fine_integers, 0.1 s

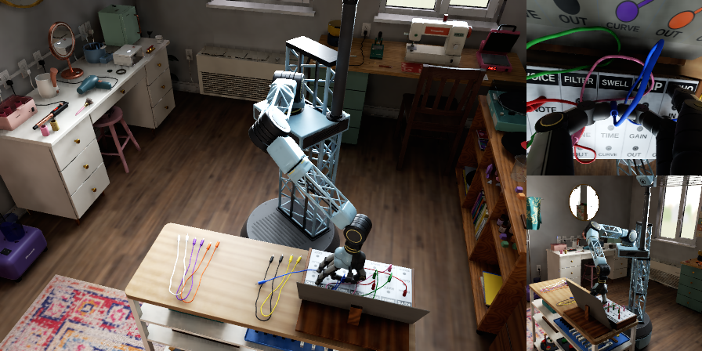R 344 704 64, 8 -1 -100, 65 -76 6, 5, tips 0 -16 157, 30 94 176, 0 13 159, -30 95 176. Base. Camera 1189 1318 1410, -46 -62 -63, -80 60 0
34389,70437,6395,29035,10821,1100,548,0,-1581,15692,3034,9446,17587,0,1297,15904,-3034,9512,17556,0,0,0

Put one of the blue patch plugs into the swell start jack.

34388,70441,5119,29065,10867,1076,0,0,293,14502,3034,9534,17573,0,-1708,13820,-3034,9503,17594,-1,1,2
